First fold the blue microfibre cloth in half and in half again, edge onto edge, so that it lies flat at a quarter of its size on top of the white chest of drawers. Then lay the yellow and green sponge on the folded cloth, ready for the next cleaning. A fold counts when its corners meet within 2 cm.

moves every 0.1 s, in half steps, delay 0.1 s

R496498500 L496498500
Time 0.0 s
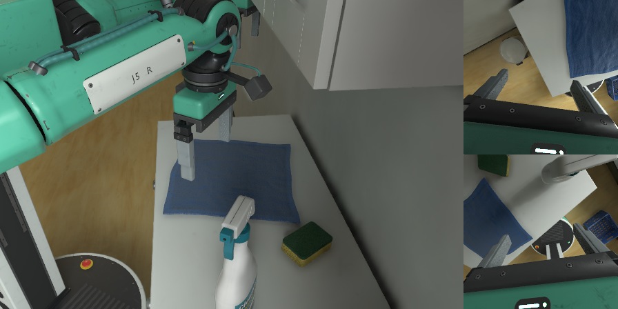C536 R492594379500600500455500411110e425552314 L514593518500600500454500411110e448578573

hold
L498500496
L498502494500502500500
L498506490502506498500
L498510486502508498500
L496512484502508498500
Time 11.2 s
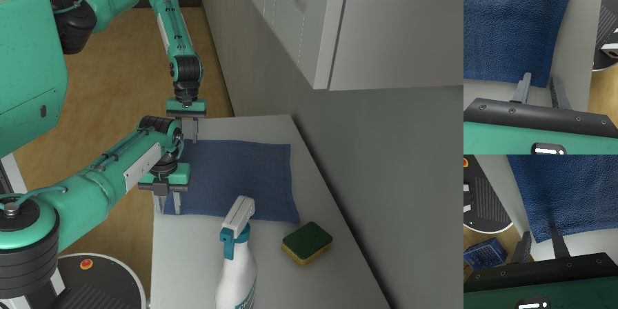C536 R465662417502600501600498494034e435591330 L471662491500598479400501506034e439563576

R504512498500500504490 L506512500500500504477
R508512498 L512510500
R508510498500500504494 L514510500500500502466
R512510496500500504494 L514508500
R510510496 L504508500
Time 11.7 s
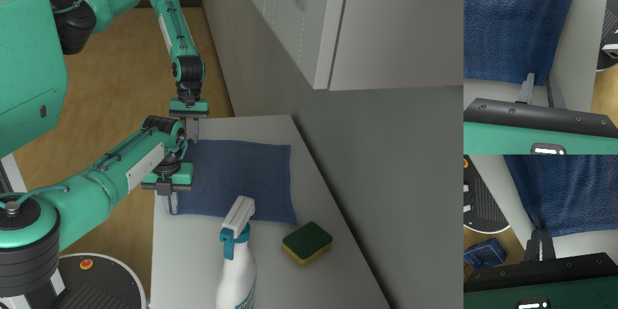C536 R467662417501600501600499494005e435591330 L473662491500598479400502506013e439564576

R506508496 L502506500
hold
R500506498 L500504502
R500502498 L500502502
R502496498 L502494502
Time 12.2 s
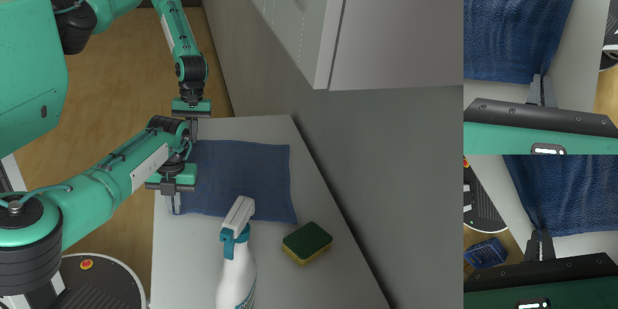C536 R469662417500600501600500494005e436591331 L474661491499598478400500505003e440564576

R504486498 L504484502
R508472498 L506472500
R510462498 L510462498
R510462498 L510462496
R510470498 L508470498
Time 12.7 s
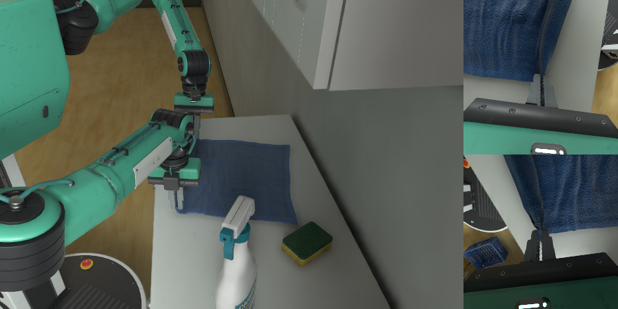C536 R471657417500600501600501494005e436589331 L476656491499598479400500505003e438563577

R506484498 L504484498
hold
hold
hold
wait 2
L498500500
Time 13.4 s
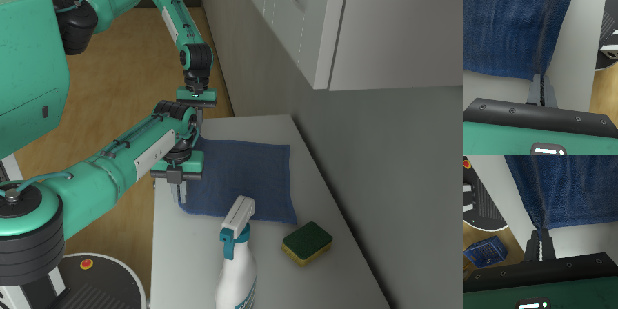C536 R473654417500600501600501494005e436587331 L478653491499598479400500505003e438562577

hold
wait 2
R502484500 L504486498
R510468500 L512470498
R526450498 L528452498
R544440496500500498500e510464514 L548440496
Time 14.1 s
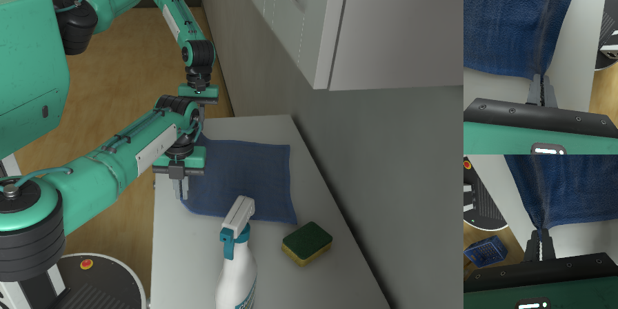C536 R474651417500600501600500494005e437585331 L480650491499598479400500505003e437562577

R564442496498500492500e512460520 L568442491500502494500e522524494
R578454495498500486500e512470524 L582454489500502488500
R588470493498500484500e514480530 L590470491500500484500
R594482493500500484500e514488534 L596482491500500484500
R594498491500500482500e514500536 L596498489498500482500
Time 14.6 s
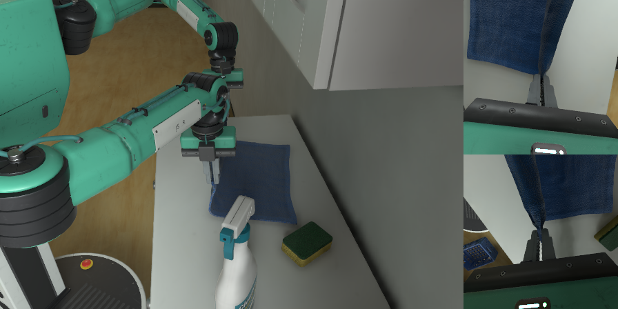C536 R495638416509600499599491494005e440577336 L501638489507597479400508506003e443567575

R594510491498500482500e512504538 L596510489498500482500
R590528491498500482500 L592528491500500482500
R584536493498500482500 L586536491500500482500
R572544493498500484500 L574544491498500484500
R558548496500500486500 L560548494498500486500
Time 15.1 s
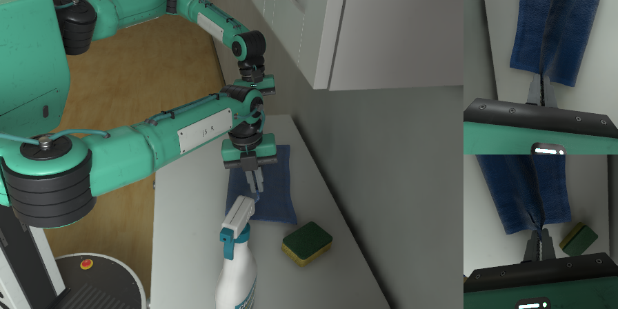C536 R519644414523597498597477494005e443579346 L526643487520595478403522506003e455574569

R538538496500500490500 L538540496500500490500
R518528498 L518528498
R506512498 L506512500
hold
R496498500
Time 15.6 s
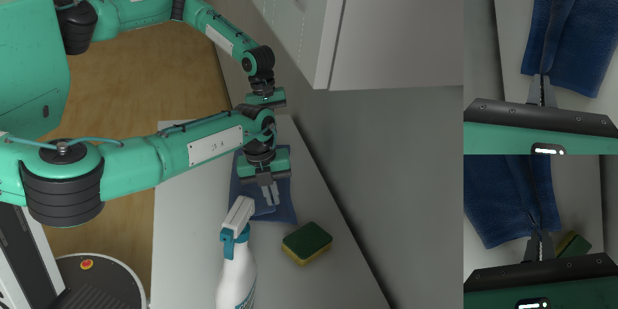C536 R527651414528596498596472495005e444585352 L534651487525594478404527506003e460579566

hold
hold
R506502496 L504500496500500498500
R514504494 L510502494
R516506494 L514506494
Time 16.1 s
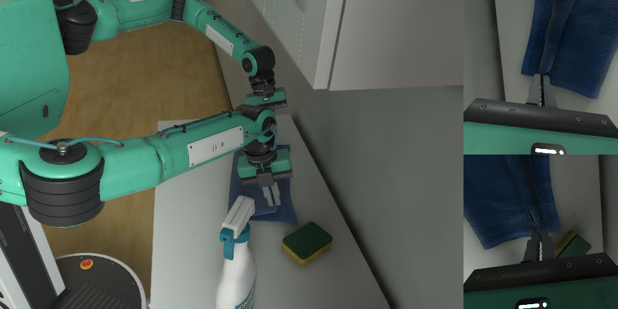C536 R528652414528596498596472495005e444585352 L535652487525594478404527506003e460579565

R512506496500500500523 L512506496500500500525
R508504496 L508504496
R506500498 L506500496
R510498498 L510498498
R516494498 L518494498
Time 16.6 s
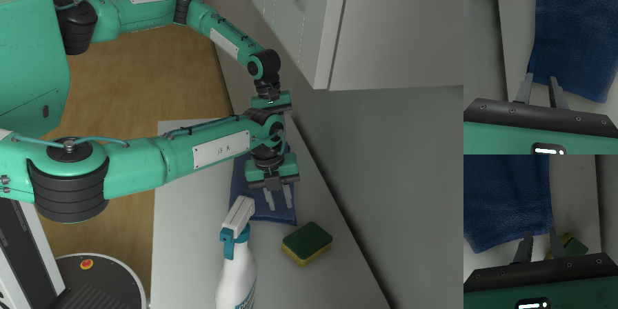C536 R532654413527596498596472495028e444586356 L538653486525594478404527506028e462581564

R522486498 L524484498
R522476496 L522474494500500500516
R506458498e504474510 L508466482
R484444496 L490464462500500498500
R448430492 L478464438
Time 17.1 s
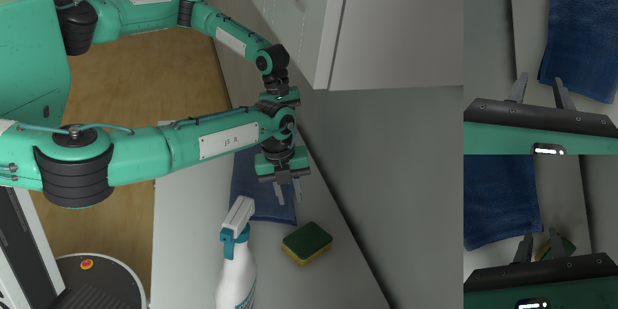C536 R536647413528596498596472495028e445584360 L543648483525594478404527506044e465582561

R414426485502504500500 L473470420500494500500
R394438471502510504500 L473478416498474504500e542518458
R384454461504516510500 L473484418494452506500e544516454
R380468455504518512500 L475486422492442508500
R380476447504518512500e457486408 L475490422492440508500
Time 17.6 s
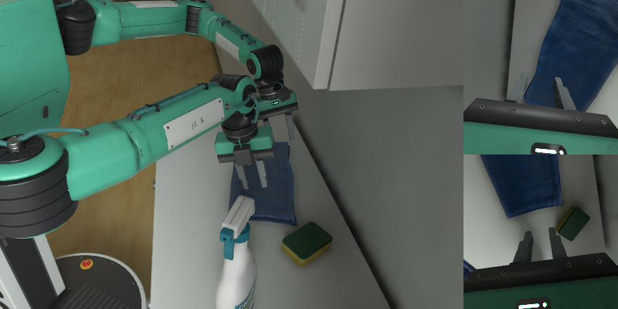C536 R512632406524597498596476486028e440573337 L537643462527594481405524482044e474586553

R384482439504520512500 L475492422492440508500
R385486431504520512500 L473492422492442508500
R387492427502520512500 L471494422492442508500
R391494423502518510500 L473494422492440508500
R393496419504518512500 L473496422492440508500
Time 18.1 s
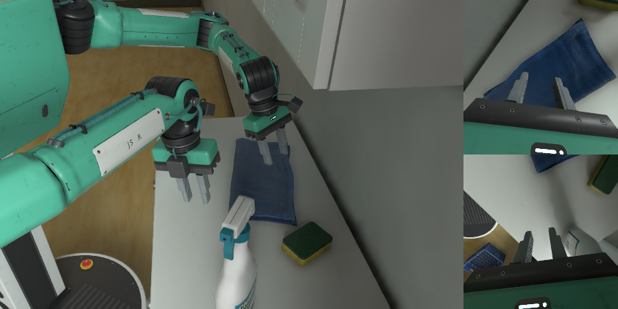C536 R483628388515599497594485469028e427571313 L531641441528595489427514433044e485592537

R395498415504520512500 L473498420492442508500
R397500413504520512500 L471500420492442510500
R403500411504520512500 L473502422492442508500
R407500413504518510500 L475506428494446508500
R415502417502516510500e400486441 L478508438494452506500e512516450
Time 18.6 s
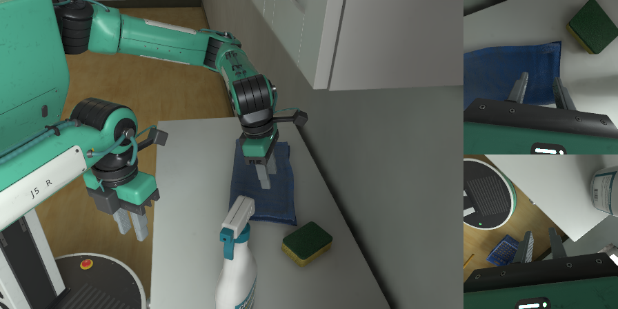C536 R457628365506600499588495452028e404573290 L525642420524597496471504404044e494600514

R436502436502514508500e422482459 L482510458494464504500e510512450
R458500456502510506500 L490510476496476504500e504516466
R478500480 L496508490
L498502498500498500500
L498500502
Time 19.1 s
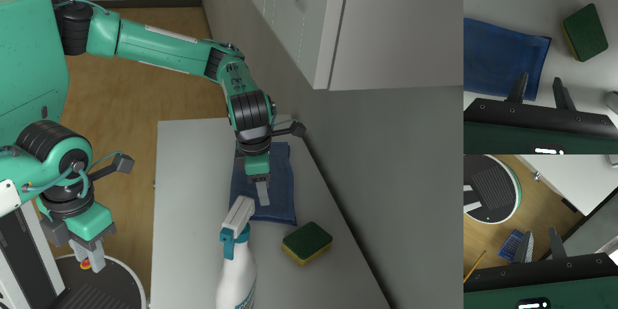C536 R445628352501600501584500445028e385571280 L523645412521598499494500400044e496604503

hold
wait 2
L500496502
L500496504
hold
hold
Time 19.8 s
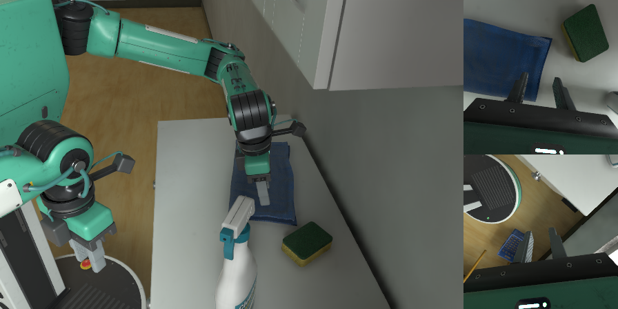C536 R445628352501600500584500445028e385571280 L523644412521598499494500400044e496603503

hold
L500512504
L502526510
L504546512
L502558510498498500500
L500562506
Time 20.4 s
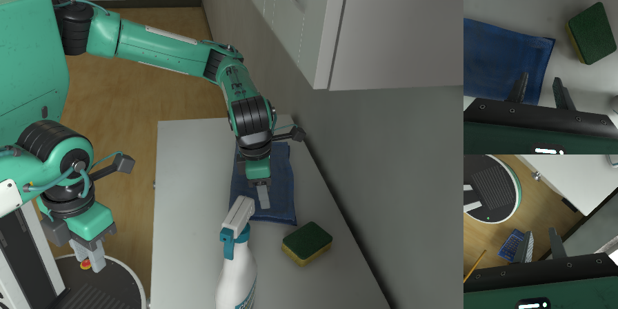C536 R445628352501600501584500445028e385571280 L523648413521598499494500400044e495606504

L498556502
L498540500
L498524500500500500500
L498512500
hold
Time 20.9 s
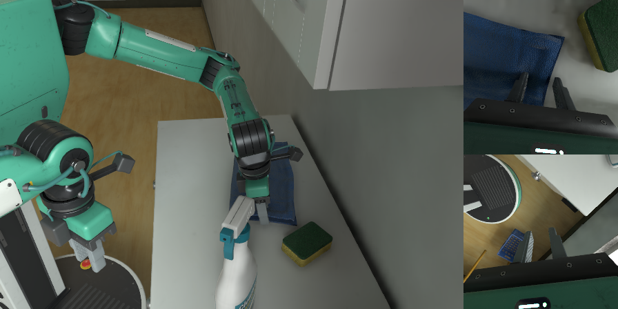C536 R445628352501600500584500445028e385571280 L524662414521598499495500400044e493611505

hold
L498510508498500502485
L498510514498500502470
L498510516
L498510514498500500492
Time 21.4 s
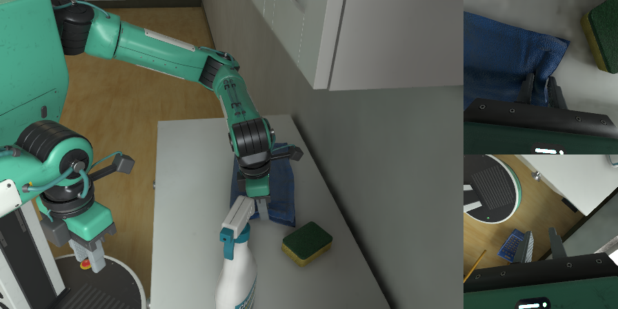C536 R445628352501600501584500445028e386571280 L524662415521598500495501400025e493611506

L498510518500500500493
L500510518
L500508514
L498506508
hold
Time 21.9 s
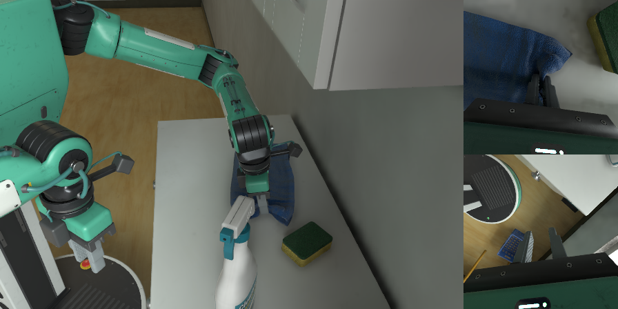C536 R445628352501600501584500445028e385571280 L524662418521598499495500400008e492610509

L498502506e502494502
L498494512
L498484518
L500470526
L500458532
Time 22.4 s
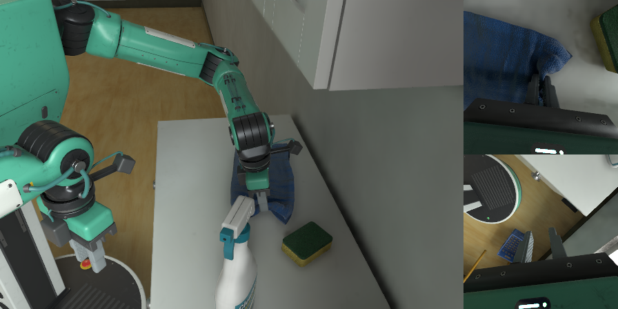C536 R445628352501600501584500445028e386571280 L524661420521598499495500400008e492609511

L500460532
L500470526
R498500500 L500482514
L498492504
hold
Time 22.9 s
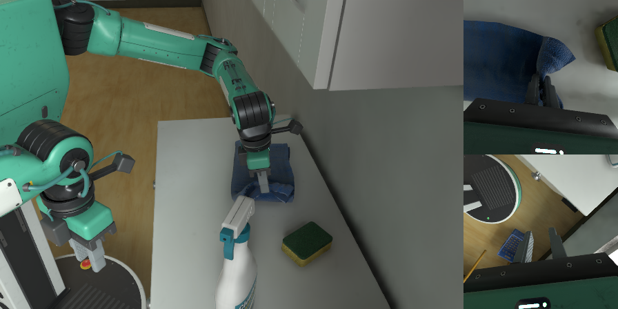C536 R445628352501600500584500445028e385571280 L524652427521598499495500400008e492605517

hold
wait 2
L498486510496502500500
L500472520492502500500
L502458540488502500500
L502450556484504502500
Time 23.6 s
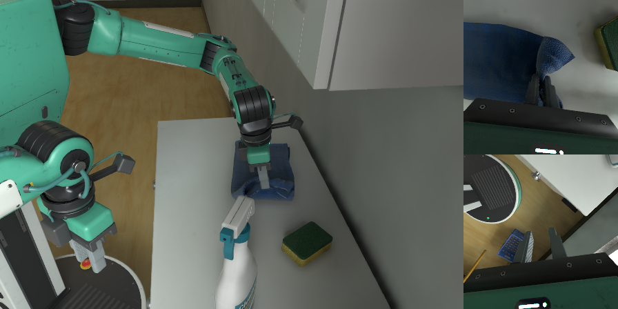C536 R445628352501600501584500445028e385571280 L524651428521598497494498400008e491604521

L503452572480506502500
L503460582478506502500e451458602
L505474588478504502500
L507486590478504502500
L505504588478506502500
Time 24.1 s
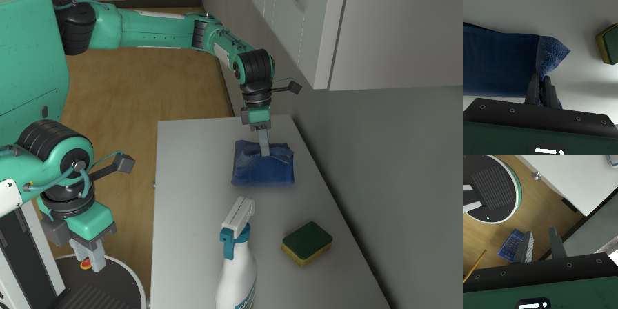C536 R445628352501600500584500445028e385571280 L525640446519596480491481402008e479594545

L505518586480504502500
L503530576482504502500
L500534560482504500500
L500532540486502500500
L500524524492502500500
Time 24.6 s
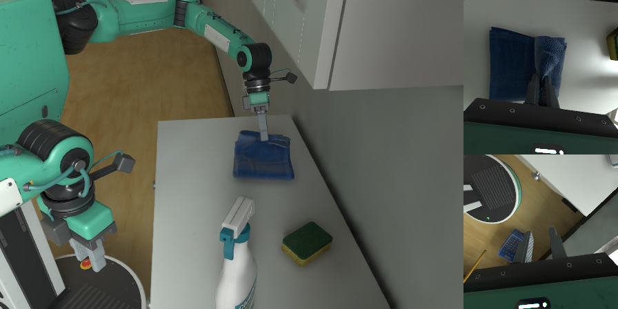C536 R445628352501600500584500445028e385571280 L527644469517590460487462408008e461583564

hold
L498502502
L498498500500500500500
hold
hold
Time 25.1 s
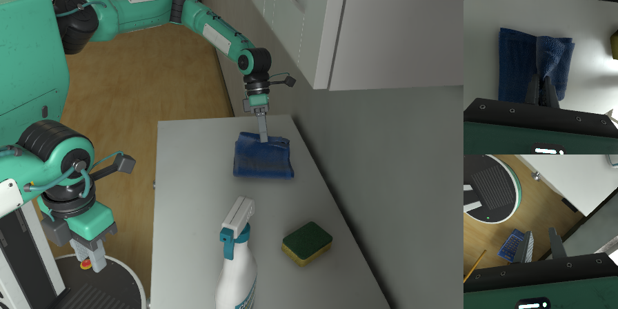C536 R445628352500600500584500445028e385571280 L527648473517589457486459410008e459581566

L496504506
L498510512
L498514516
L498512516500500500528
L498504512
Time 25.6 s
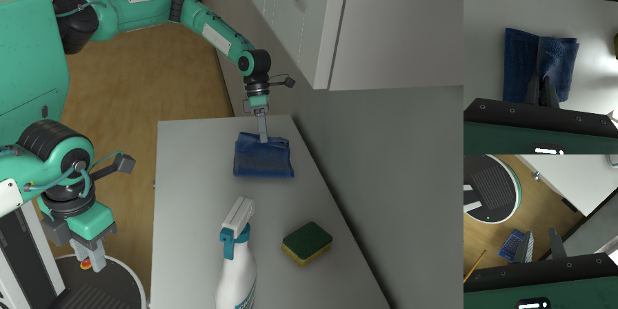C536 R445628352501600500584500445028e385571280 L527650475517589457486459410008e458580567

L498496508
L498490508
L498486510
L498482514506500500500
L496480518512498502500
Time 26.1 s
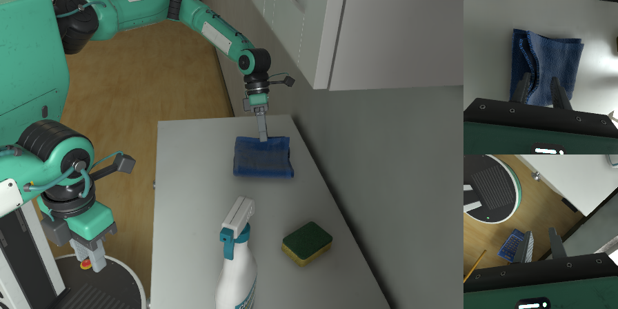C536 R445628352501600500584500445028e385571280 L527650478517589457486459410036e457579568

L496480520520496504500
L494480520526496504500
L492480520530496504500
L490480520532494506500
L488478518530494506500
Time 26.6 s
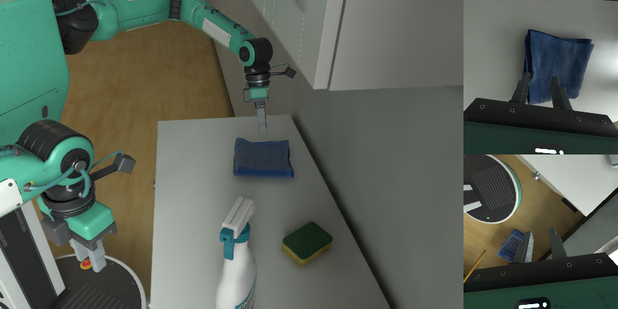C536 R445628352501600500584500445028e385571280 L526645484514596475490476403036e458579567

L486478516528496504500
L488482512524498504500
L490486506518498502500
hold
hold
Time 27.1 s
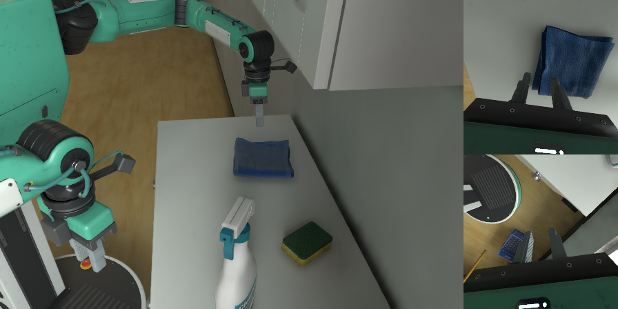C536 R445628352501600500584500445028e385571280 L524641487510599497494497400036e463583563

L496498500
hold
hold
hold
L496498498
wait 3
L488504490500500500490
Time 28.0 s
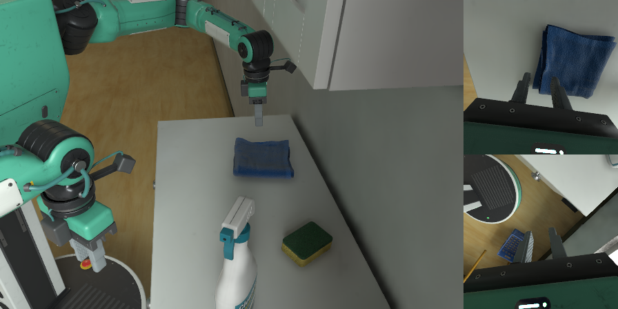C536 R445628352501600500584500445028e385571280 L523641487510599499494499400036e463583563

L476514480
L464528468
L458538464
L458548466
L464556472
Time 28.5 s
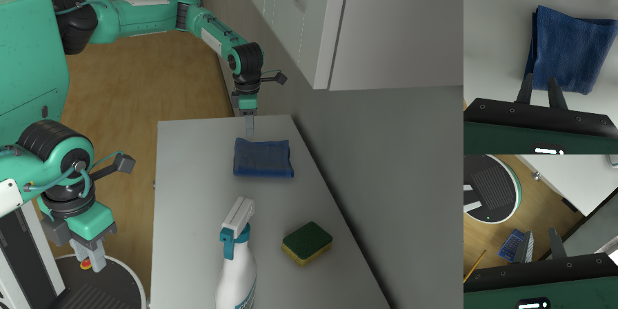C536 R445628352501600500584500445028e385571280 L516648480510599499494499400026e465585561

L478550484
L488538496
L494520504
L496508510
L498500512
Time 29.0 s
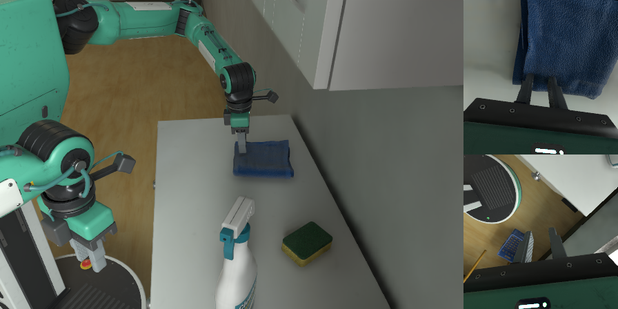C536 R445628352501600500584500445028e385571280 L512658478510599499494499400026e465589560

L500496512500498500511
L500480508
L504458506
L516434504
L526422506e510484494
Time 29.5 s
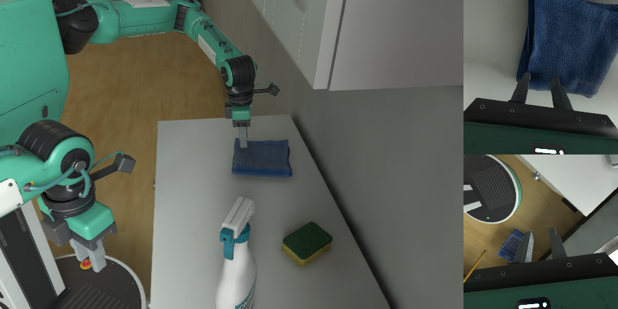C536 R445628352500600500584500445028e385571280 L513653481510599499495499400037e464587562

L532434504
L530456502
L516478500
L504490500500502500500
hold
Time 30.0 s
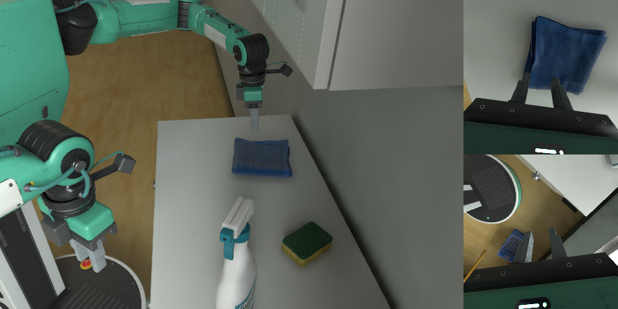C536 R445628352500600500584500445028e385571280 L520641481510599499495499400037e466585561

hold
L500494484
L506490466500496500500
L514488438500488500500
L519488416500482502500
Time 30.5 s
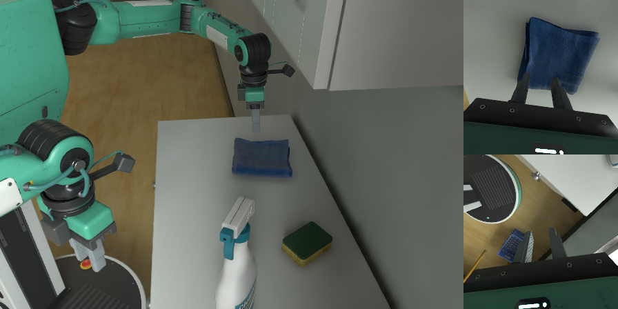C536 R445628352501600500584500445028e385571280 L522639477510600499497499400037e468586558

L521490400500478504500
L521490396498476504540
L521490394498474502540
L521490394498474502540
L521492392500474502524e551518390
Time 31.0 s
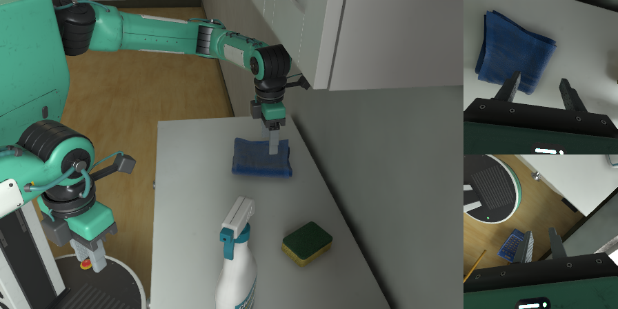C536 R445628352500600500584500445028e386571280 L529637450507600499518498402080e485598536

L523492394500474502500
L523492394498476502500
L521494394498476504500
L521496394500474502500
L523498396500474502500
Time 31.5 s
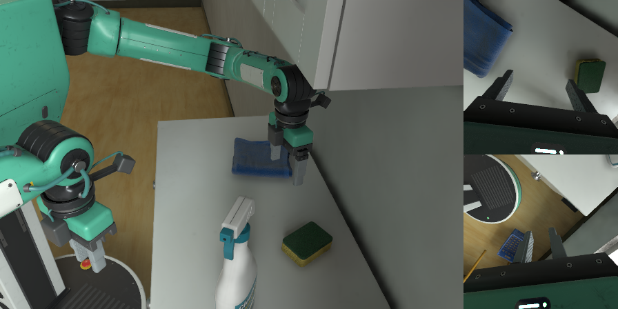C536 R445628352501600500584500445028e385571280 L536636421503600500541499409093e496601506

L523500396498476502500
L521504398498476502500
L519514406500478502500
L517520420500480502500e495488408
L512524448
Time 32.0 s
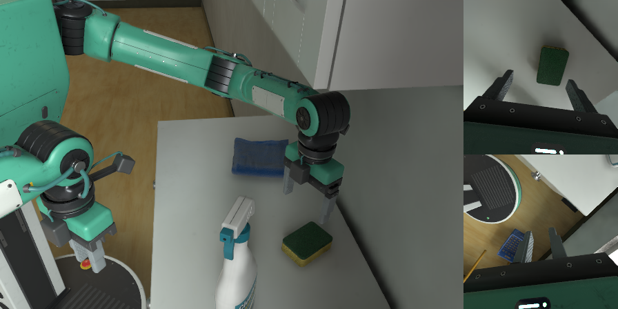C536 R445628352501600500584500445028e385571280 L542638397500600501559501419093e499601477

L506522476498496498500
L502516494
hold
hold
hold
hold
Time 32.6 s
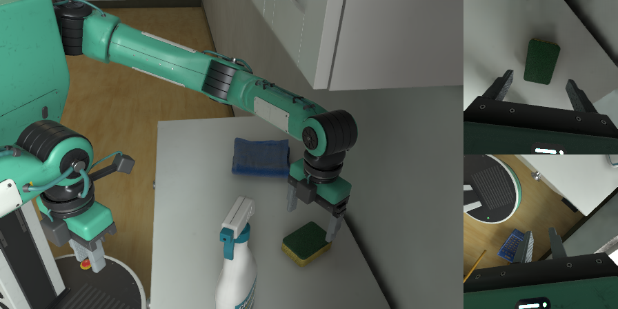C536 R445628352501600500584500445028e385571280 L544643389500600500563500422093e498600469

hold
L498498504
hold
hold
hold
L502514506500502500500
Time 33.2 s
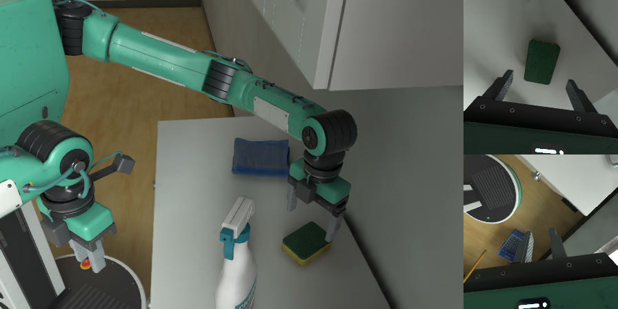C536 R445628352501600501584500445028e385571280 L544643389500600500563500422093e498601469

L504536508500504500500
L504558508500504500500
L502570504500504500500
L500560502500504500500
L498540500498502500460
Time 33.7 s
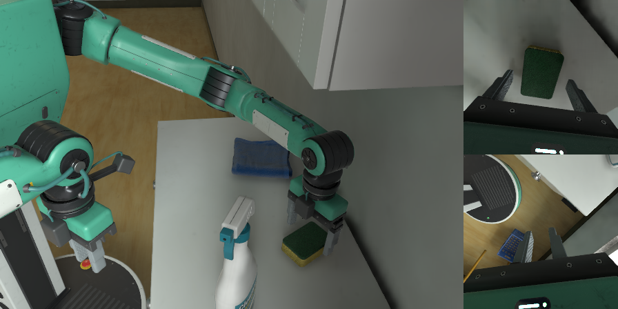C536 R445628352501600501584500445028e385571280 L545654391500600501561501421093e497605469

L498518502498500500460
L498506502500500500469
L498500502
L498500502500500500497
hold
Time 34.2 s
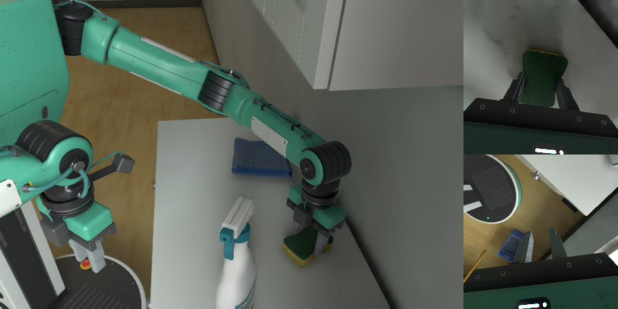C536 R445628352501600500584500445028e385571280 L545660391500600500560500420050e496608469

L498498502
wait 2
L498486502
L496472500
L496454500
L498442502
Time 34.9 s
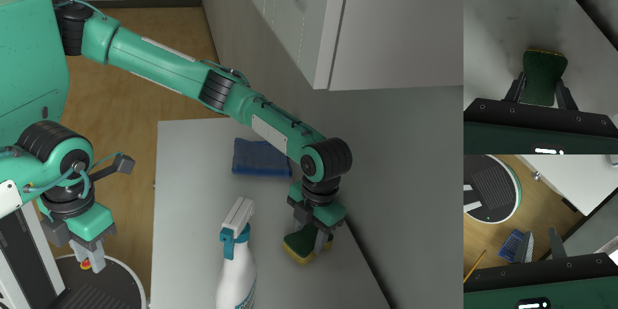C536 R445628352501600501584500445028e385571280 L545657391500600500560500420050e496607469

L498442502
L498452504
L496464512
L492470528500502500500
L486474558500510500500
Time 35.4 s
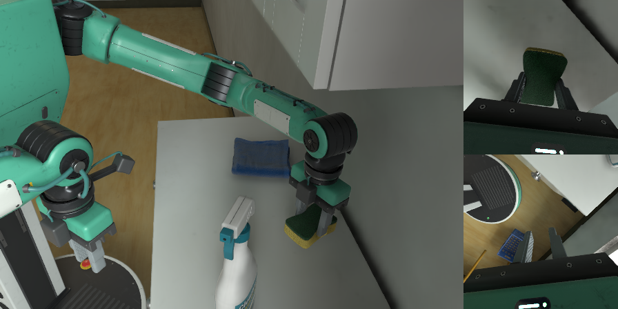C536 R445628352501600501584500445028e385571280 L545644391500600500560500420050e498602470

L481476582500518500500e507498582
L479480598500524500500
L477484604500526500500
L475488606500526500500
L475492604500526500500
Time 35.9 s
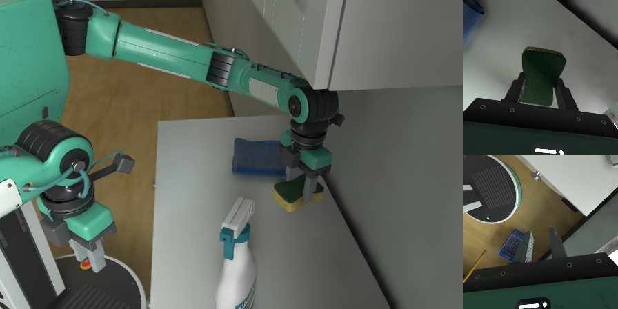C536 R445628352501600501584500445028e385571280 L540639412500600500546500411050e498603493

L475494604500526500500
L475496606500526502500
L475498606502526502500
L475502604502524500500e467480596
L475510602500524500500
